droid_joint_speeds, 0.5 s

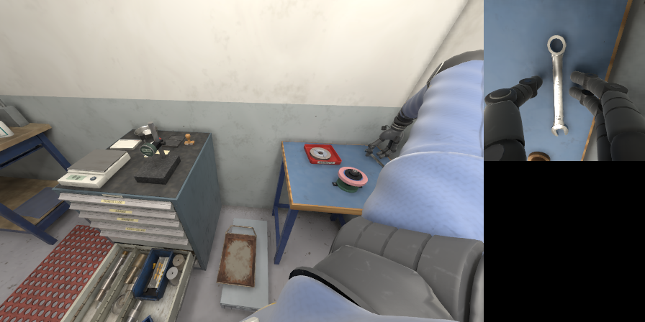R joints -39 113 -44 49 0 58 -128, 378 -1202 28, 6 2 -100, -58 -81 -5, 49, tips 0 -52 180, 15 20 178, -15 20 178. Torso joints 651. Base. Head -32 38. Camera 127 -57 629, 67 -40 -63, -52 -85 -1

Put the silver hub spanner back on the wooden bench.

[0.01, 0.00, -0.01, 0.00, 0.00, 0.00, 0.00, 0.74, 0.000, 0.014, -0.004, 0.000, -0.002, 0.000, 0.000, 0.000, 0.000, 0.000, 0.000, 0.000, 0.000, 0.00, 0.00]
